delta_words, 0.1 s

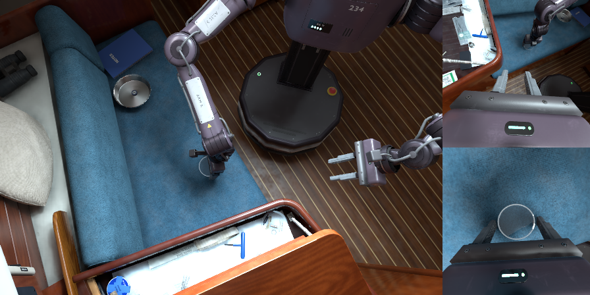R -52 1231 309, -24 97 -6, -19 1 98, 89. L 301 871 206, -67 74 0, 0 0 100, 36. Camera 1760, -1 96 30, 100 1 0

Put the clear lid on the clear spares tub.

R left 3 near 1 tipaway 0 open 7 L right 0
